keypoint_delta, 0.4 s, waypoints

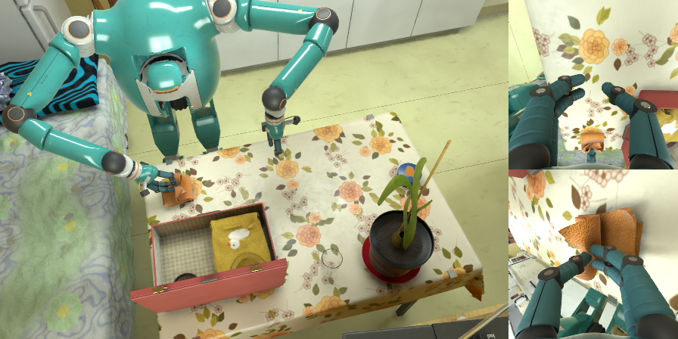R -355 1238 754, 61 79 10, -77 62 -15, 0, tips 0 -11 145, 12 4 145, -12 5 145. L 12 1144 837, 1 100 -1, 18 -2 -98, 24, tips 0 21 146, 12 -20 147, -12 -20 147. Base. Camera 1290, -4 84 55, 100 5 0

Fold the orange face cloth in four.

R498513500501501501501501501t500529482i500478488m500481489 L500501502500498496500500496t500500500i500500500m500500500 B500500500
